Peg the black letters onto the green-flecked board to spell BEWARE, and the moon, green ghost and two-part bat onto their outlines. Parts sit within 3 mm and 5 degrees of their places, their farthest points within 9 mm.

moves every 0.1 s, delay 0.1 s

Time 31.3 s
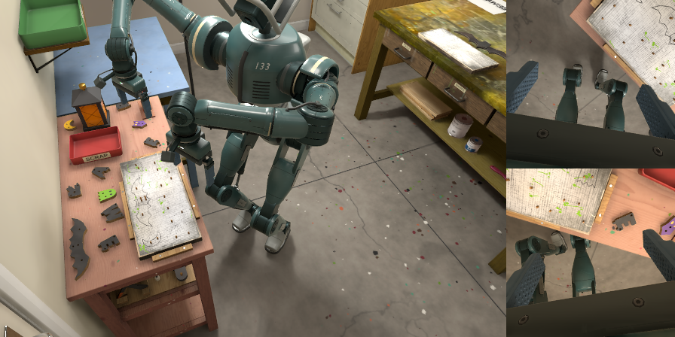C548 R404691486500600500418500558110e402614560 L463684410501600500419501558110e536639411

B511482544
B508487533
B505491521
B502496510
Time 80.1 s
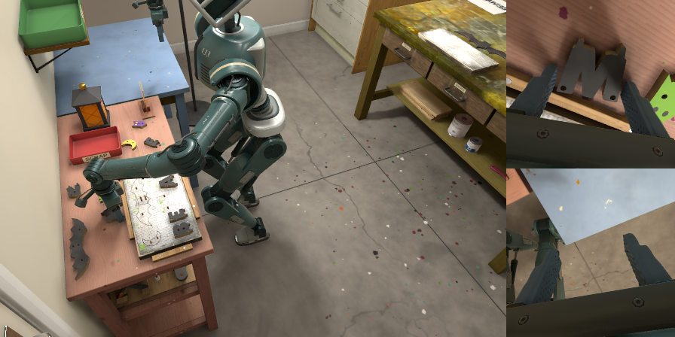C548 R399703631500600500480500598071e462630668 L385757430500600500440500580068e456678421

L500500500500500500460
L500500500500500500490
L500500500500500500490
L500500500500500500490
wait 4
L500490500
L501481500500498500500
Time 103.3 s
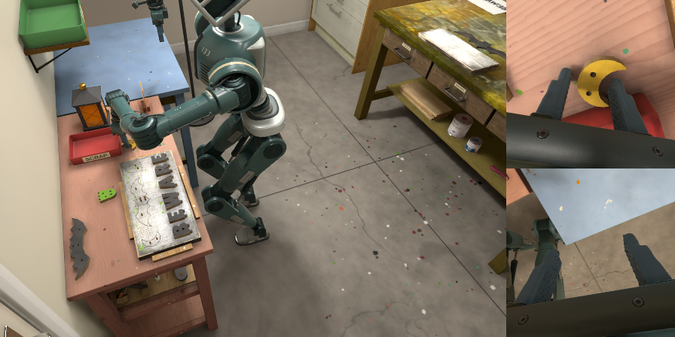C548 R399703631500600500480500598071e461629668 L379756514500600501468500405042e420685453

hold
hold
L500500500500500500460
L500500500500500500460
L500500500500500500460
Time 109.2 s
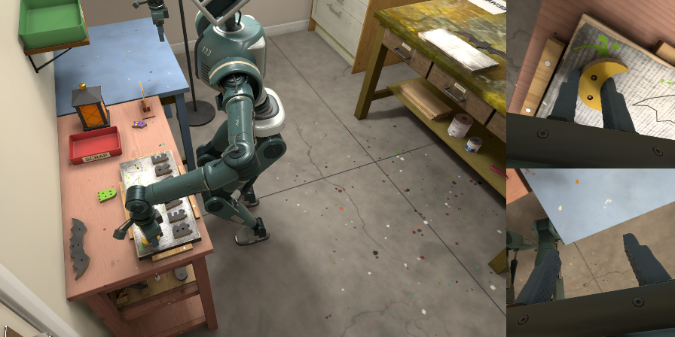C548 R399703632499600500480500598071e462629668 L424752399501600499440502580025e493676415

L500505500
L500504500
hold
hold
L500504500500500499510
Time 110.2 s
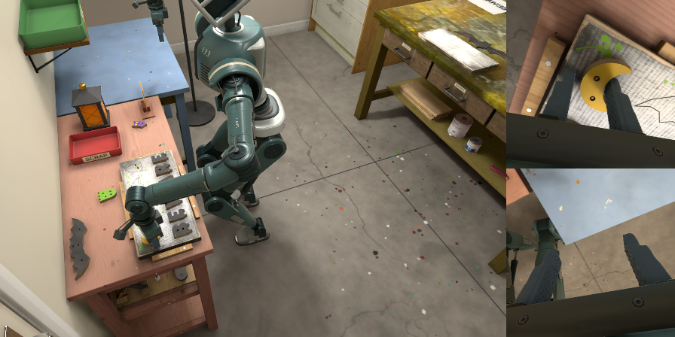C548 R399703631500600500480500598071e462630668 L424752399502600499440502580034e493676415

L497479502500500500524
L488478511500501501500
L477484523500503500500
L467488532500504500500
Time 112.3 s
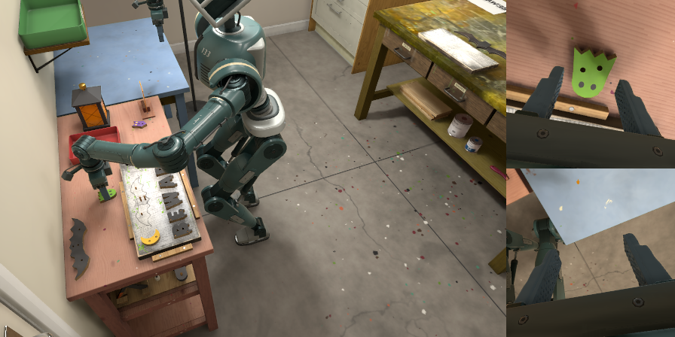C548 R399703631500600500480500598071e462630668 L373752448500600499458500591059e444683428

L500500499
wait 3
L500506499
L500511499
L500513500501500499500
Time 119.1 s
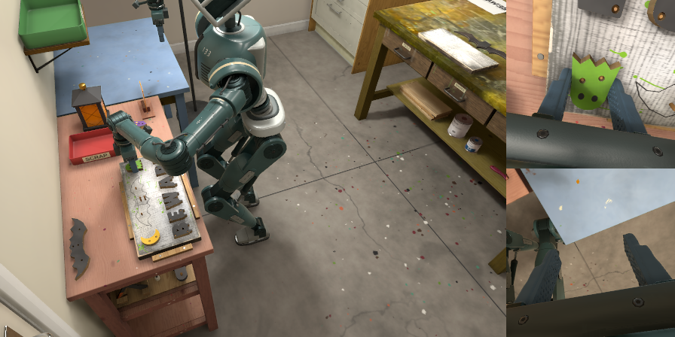C548 R399703631500600500480500598071e462630668 L392751477501600498536497407041e445686428

hold
hold
hold
L500503500500500500510
Le499497500
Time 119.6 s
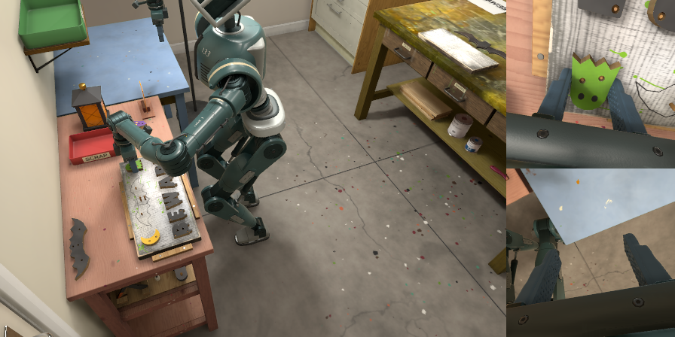C548 R399703631500600500480500598071e462630668 L392751477501600498536497407041e445686428

hold
hold
L500499501
L500489501
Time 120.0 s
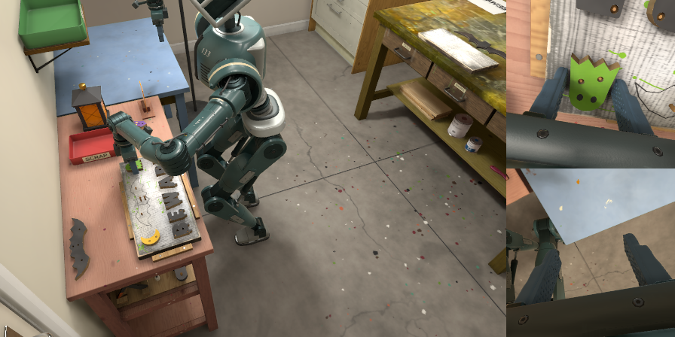C548 R399703631500600500480500598071e462630668 L392752477501600498536498407050e445685427

L499478498500499500516
L493479485498495501500
L486485471496489501500
L480488458496484502500
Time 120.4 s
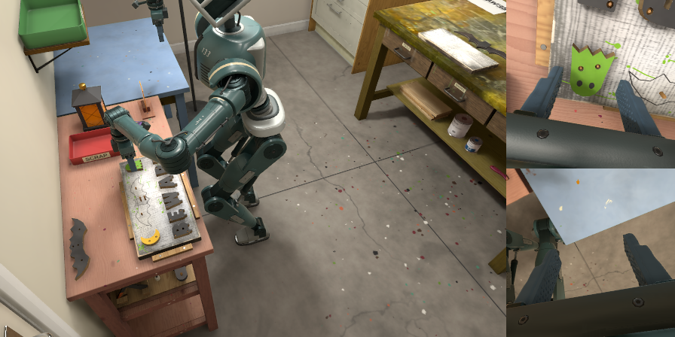C548 R399703631500600500480500598071e462630668 L391745474501600497539497408065e446682427

L476489450495481503500
L475493446494479504500
L474497445494478505500
L474499445494479506500
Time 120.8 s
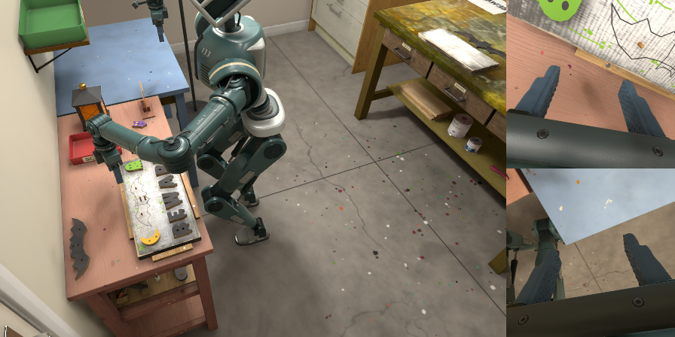C548 R399703631500600500480500598071e462630668 L381741454499599489563493422067e448680425

L474501446494479506500
L473506446495479507500
L474512447495480507500
L477518452495482507500e485504510
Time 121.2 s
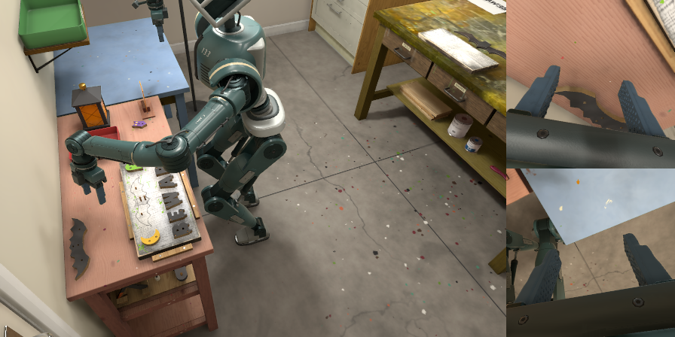C548 R399703631500600500480500598071e462630668 L370742430495598480585494447067e446680427

L479521458496484506500e484506513
L484518470497489505500
L490514482498493503500
L495507491498497502500
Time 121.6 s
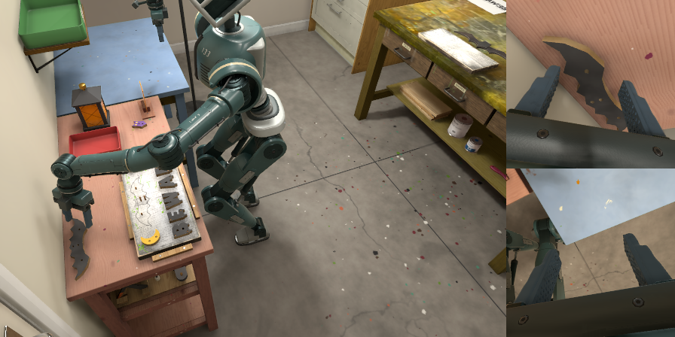C548 R399703631500600500480500598071e462630668 L361749412493596474595499468067e439683432

hold
hold
L500501500500500500500
hold
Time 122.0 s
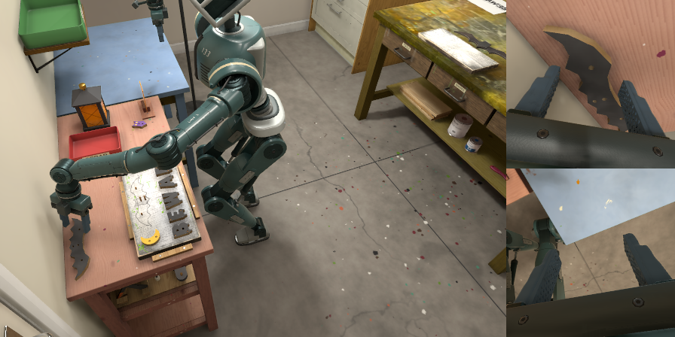C548 R399703631500600500480500598071e462630668 L360751410492596472596500471067e438684433

L499503502
L497508505
L497512505
L499514504
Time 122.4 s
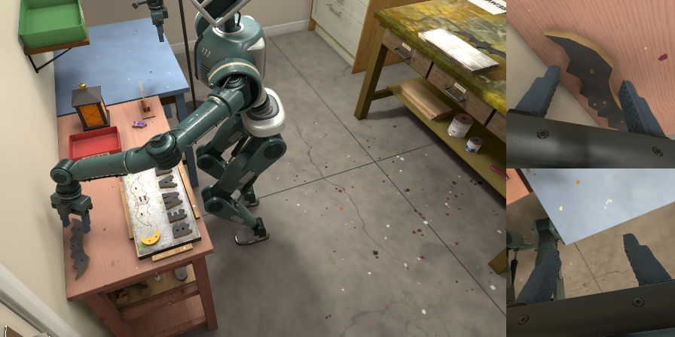C548 R399703631500600500480500598071e462630668 L359753410492596472596500471067e437685434

L500510501
L500504500
L500501500
L500500500500500501460
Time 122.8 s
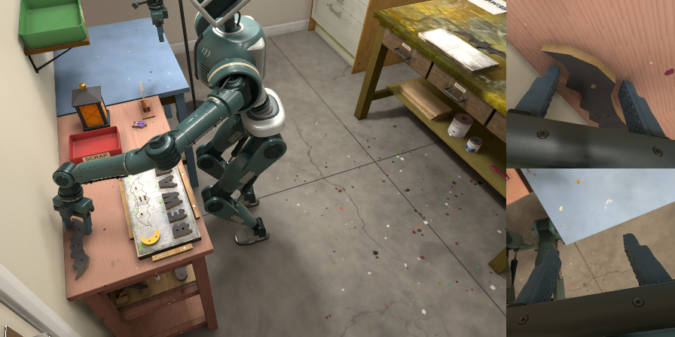C548 R399703631500600500480500598071e462630668 L359757411492596472596500471067e436687435

L500500500500500501460
L500500500500500500460
L500500500500500499460
L500500500500500500490
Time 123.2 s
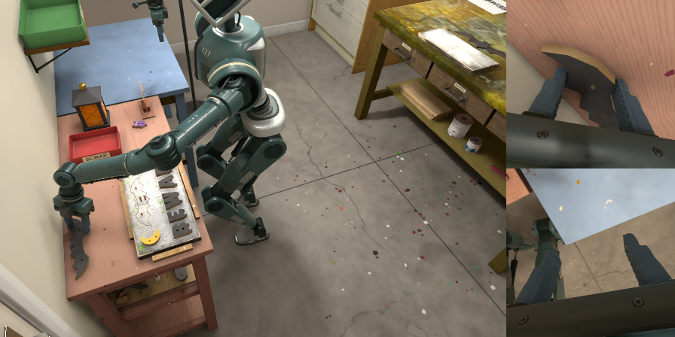C548 R399703631500600500480500598071e462630668 L359757411491596472596500471050e436687434

L500501500500500500490
L500501500500500500490
L500500500500500500490
hold
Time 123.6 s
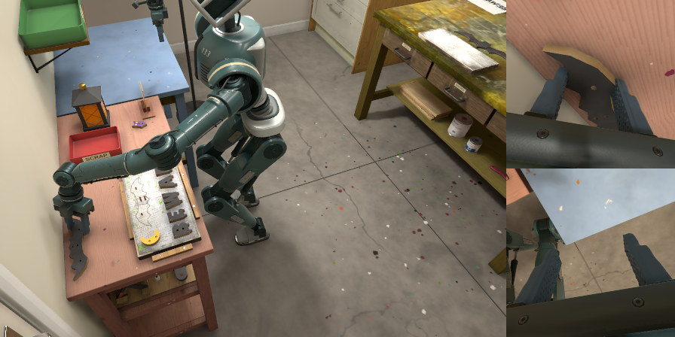C548 R399703631500600500480500598071e462630668 L359757411491596472596500471049e436687434

hold
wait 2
L500491500
L501480500
L506468501501503499500
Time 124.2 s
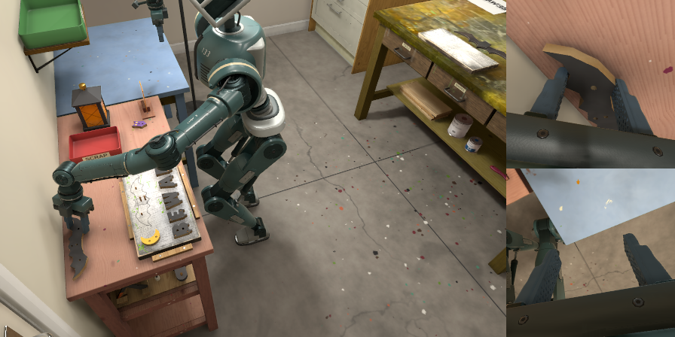C548 R399703631500600500480500598071e462630668 L359756411491596472596500471049e437686434

L513463503503507497500
L525469506507517493500
L536481509510527491500
L541492509511532491500
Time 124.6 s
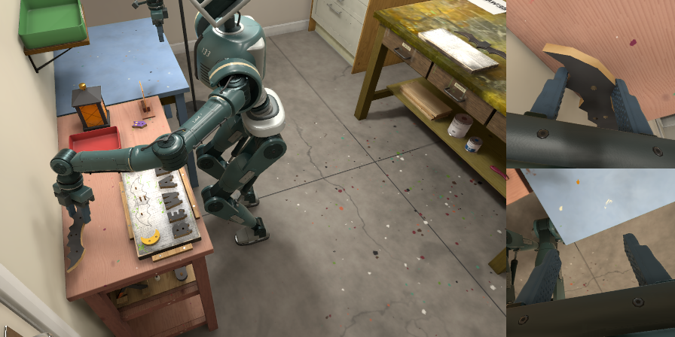C548 R399703631500600500480500598071e462630668 L367741413493598480589497454049e443680428

L541497510512533492500
L540501510512533493500
L537502509511534495500
L533502508510535497500
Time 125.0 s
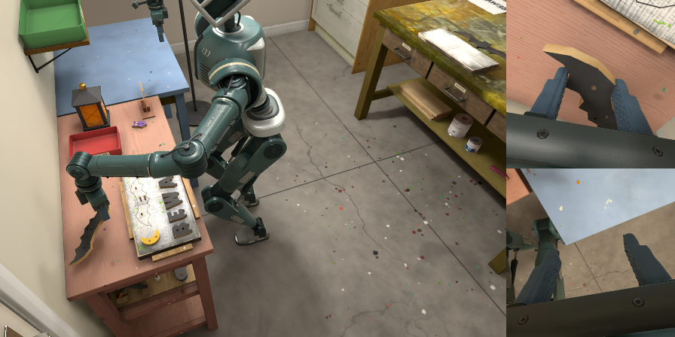C548 R399703631500600500480500598071e462630668 L385740418499600499556500417049e458679420

L530501507510535499500
L525501506509534500500
L522502505508535502500
L518502504507535504500
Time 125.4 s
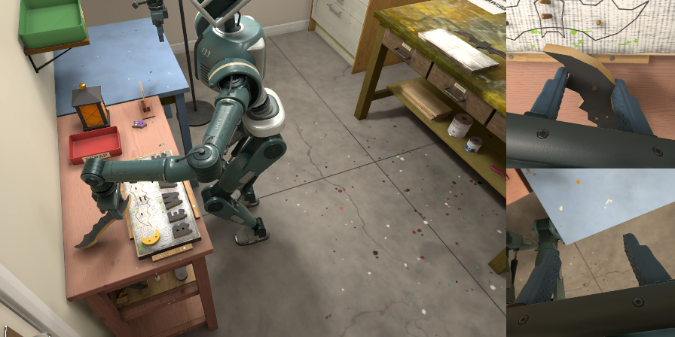C548 R399703631500600500480500598071e462630668 L397740421504599513507513401049e468679417

L515502503506535504500
L512503502505535505500
L510503502504535506500
L508503502504535507500e507498499
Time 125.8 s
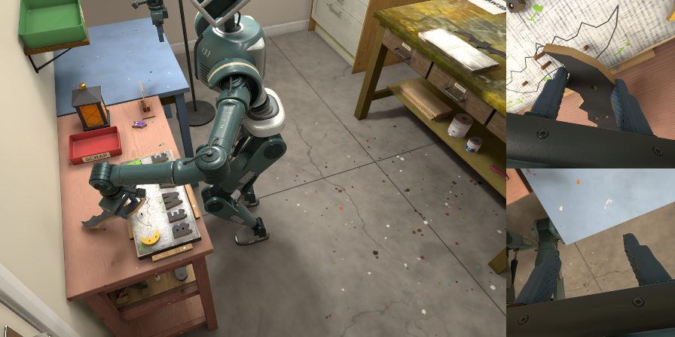C548 R399703631500600500480500598071e462630668 L403741422506598519461520410049e474680416

L507503501504536507500e505497499
L507503501504536507500
L507502502504535508500
L507502502505535508500
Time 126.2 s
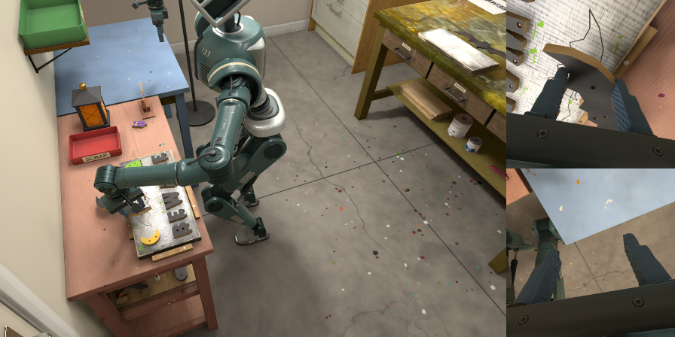C548 R399703631500600500480500598071e462630668 L406743423507597522415518450049e476679415

L507503501505535508500
L506503501505534509500
L506503502504533509500
L505502502503528507500
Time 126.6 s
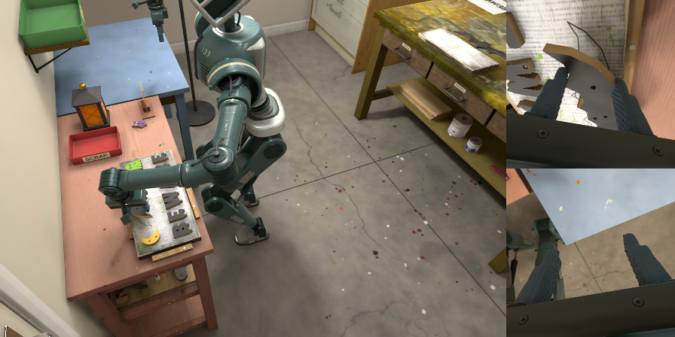C548 R399703631500600500480500598071e462630668 L409744423507596526400507500049e479680415

L504501501503520505500
L503501500502511503500
hold
hold
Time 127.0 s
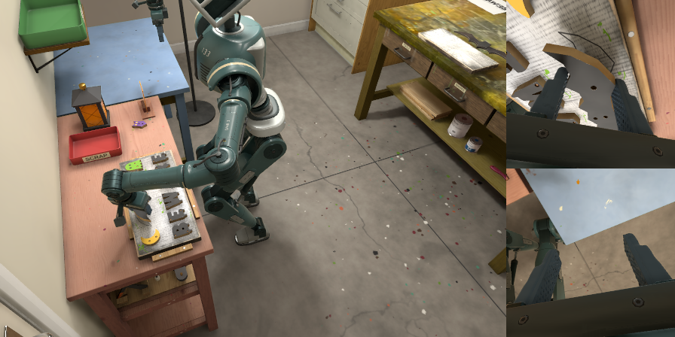C548 R399703631500600500480500598071e462630668 L411744424508596527403500526049e480680415

hold
hold
L498500501500500499500
L498500501500500498500
L499502501500500498500
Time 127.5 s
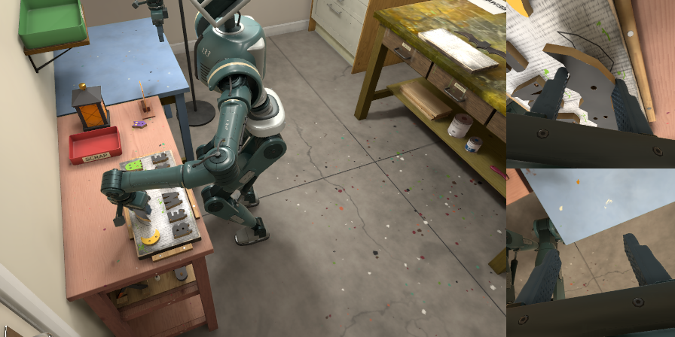C548 R399703631500600500480500598071e462630668 L410744424509596527403501526049e480680415

L500505500
L500508500
L500509500
L500510500
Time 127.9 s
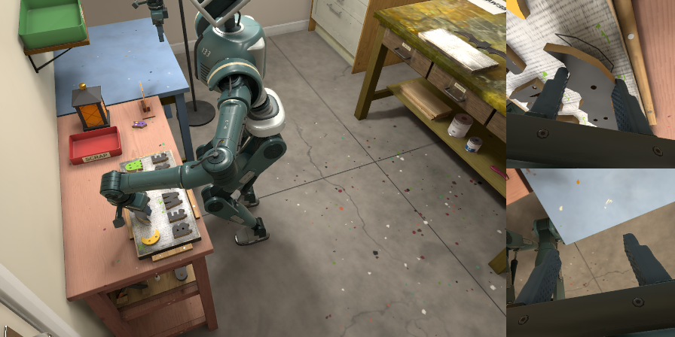C548 R399703631500600500480500598071e462630668 L410746424510596528403502526049e478681415

L500509501
L500511501
L500517501
L500522501
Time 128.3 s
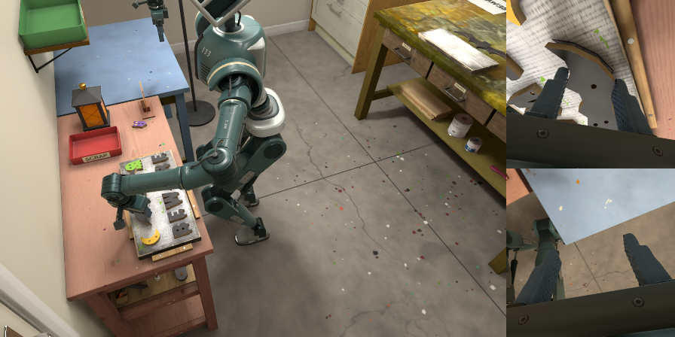C548 R399703631500600500480500598071e462630668 L410748424509596528404502526049e478681415

L500526501
L500525502
R498500498 L499502499500500500500
hold
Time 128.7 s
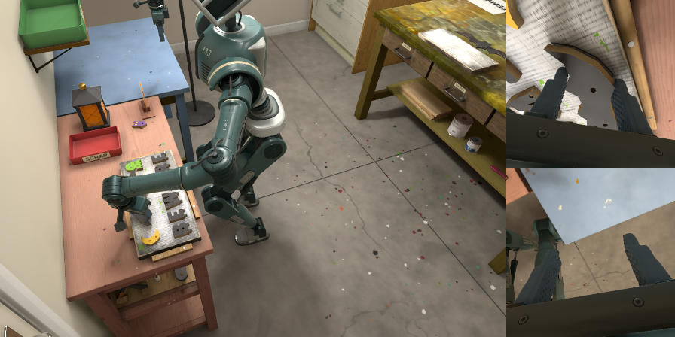C548 R400703632499600500480500598071e462630668 L410749423509595529403501526049e477682415

hold
hold
hold
hold
L499501499
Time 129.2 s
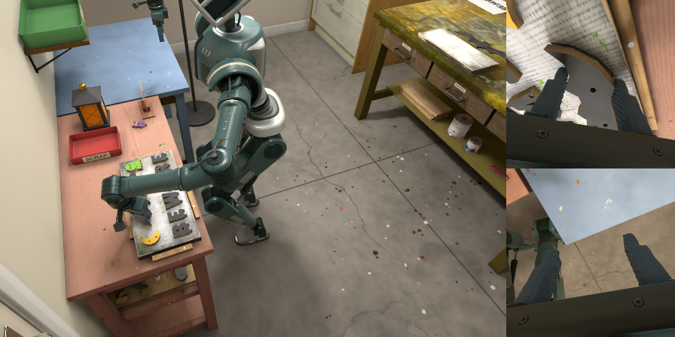C548 R399703631500600500480500598071e462630668 L410749423510595529404502527049e478682415

L500500499
L500497500500499500500
L500493502499498499500
L500488502
L499486502
L500491501
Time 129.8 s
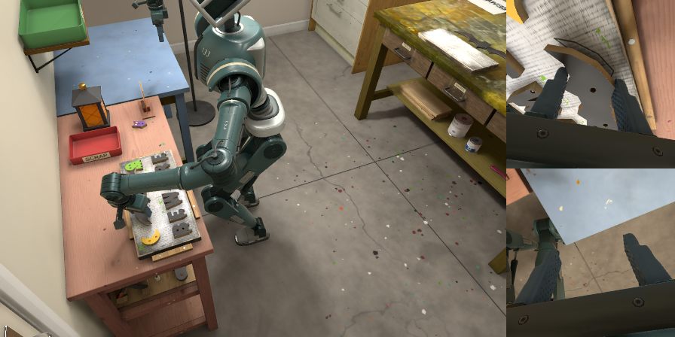C548 R399703631500600500480500598071e462630668 L410747424510596527403503525049e478681415

hold
hold
hold
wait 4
L500501500495500500500
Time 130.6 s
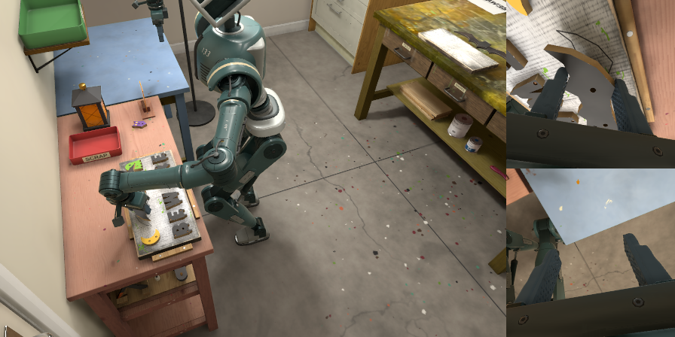C548 R399703631500600500480500598071e462630668 L410744424510595528403503525049e478681415

L501501499490501500500
L501500499489501500500
L500500499490501501500
L500500499
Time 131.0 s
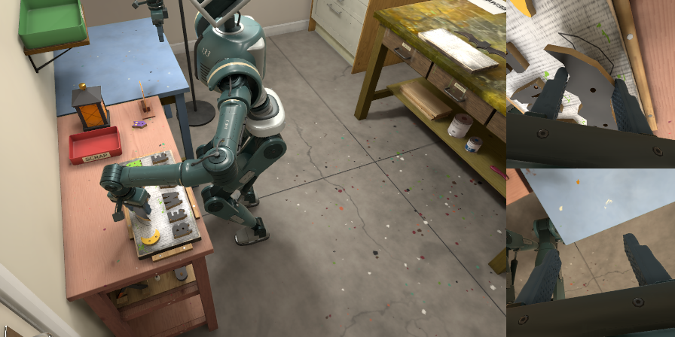C548 R399703631500600500480500598071e462630668 L410745424510598519403505525049e479680415

L500499499498500500500
hold
L500500500
hold
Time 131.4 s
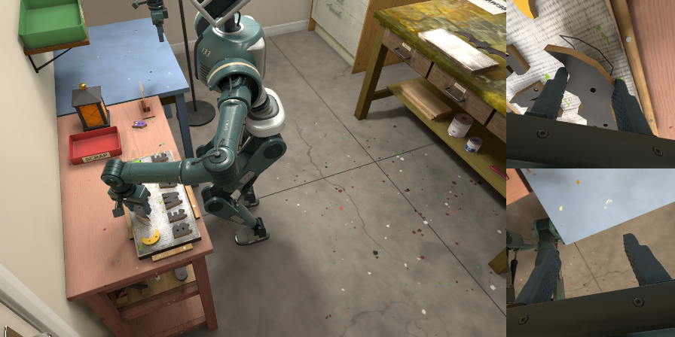C548 R399703631500600500480500598071e462630668 L410745423510599511403507525049e479680415

L500501500
L500501499
L500503499
L500505500
L500508500
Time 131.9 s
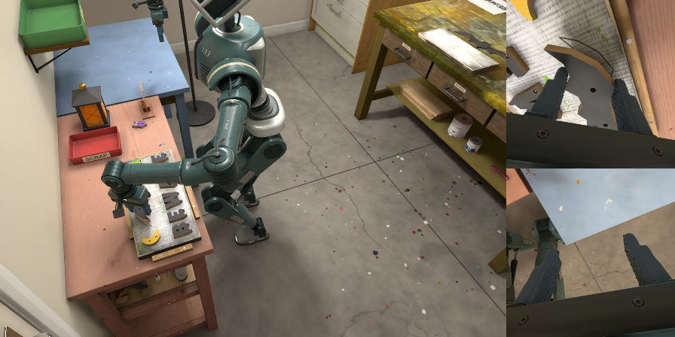C548 R399703631500600500480500598071e462630668 L410746423510599511403507525049e479680415

L500509500
L500510500499500499500
L500511500
L500514500
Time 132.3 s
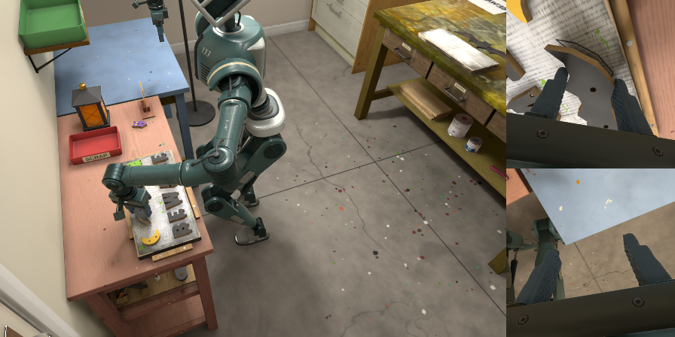C548 R399703631500600500480500598071e462630668 L410748423509599513404506526049e479681415

L500516499
L501520499
L501523500
L501524500
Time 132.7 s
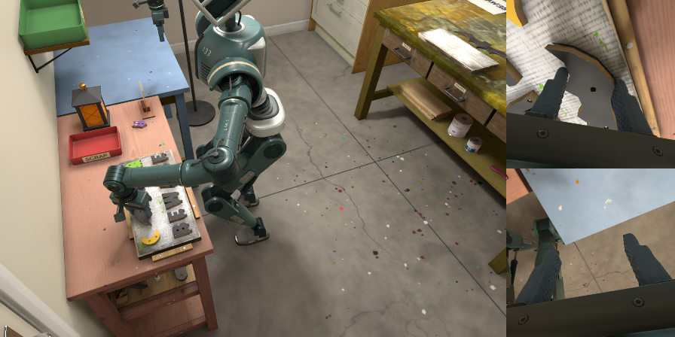C548 R399703632499600500480500598071e462630668 L410749423509599513404505527049e478681415

L499502498501500500500
hold
L498502499
hold
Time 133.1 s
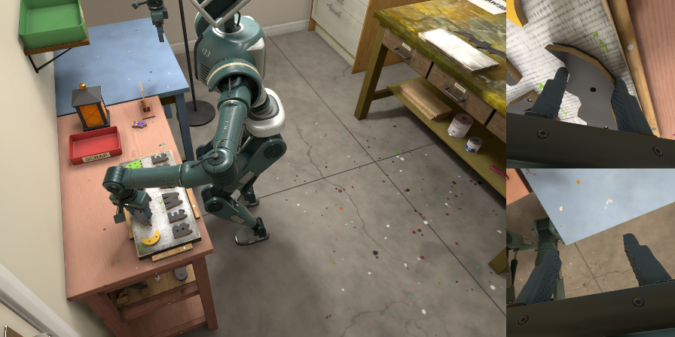C548 R399703631500600500480500598071e462630668 L410750423509599514404506526049e479681415

hold
L498502500
L499501500
L500501500
L500499500
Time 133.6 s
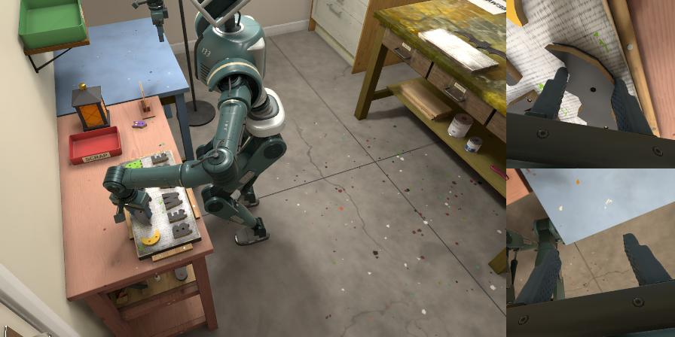C548 R399703631500600500480500598071e462630668 L410749423509599513404505526049e479681415

L500495501499500500500
L500489501498500499500
L500485502
L500485502
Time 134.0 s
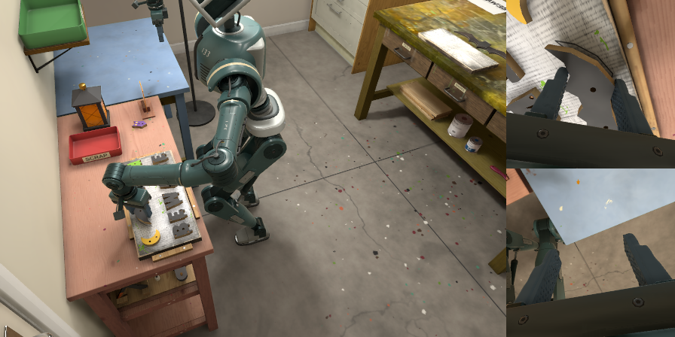C548 R399703631500600500480500598071e462630668 L410747423510599510404507526049e479681415

L500490501501500500500
hold
hold
hold
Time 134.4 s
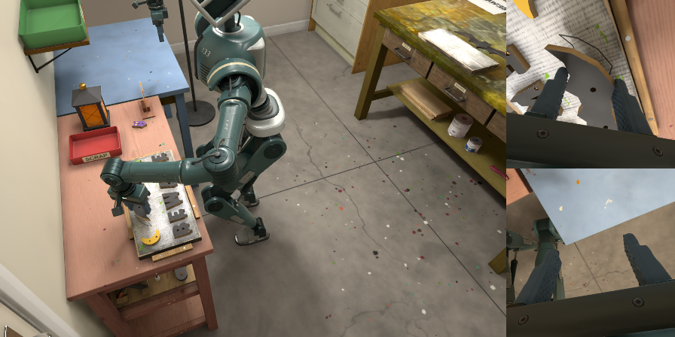C548 R399703631500600500480500598071e462630668 L410744423510599511404507526049e479680415

L501503499497500501500
L501505499494500502500
L500506499495500502500
L500506500
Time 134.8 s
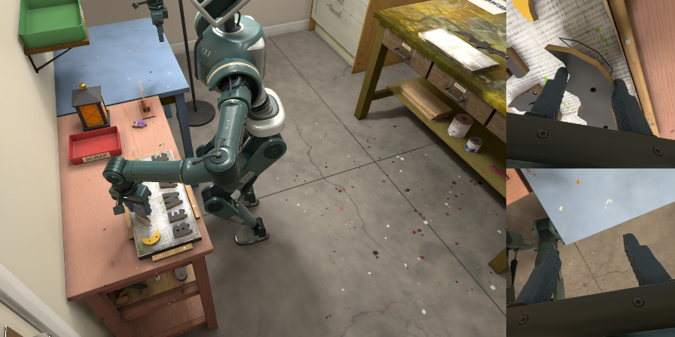C548 R399703631500600500480500598071e462630668 L411745423508599506404507526049e480680415

L500508500
L501510500
L501511499
L501512499
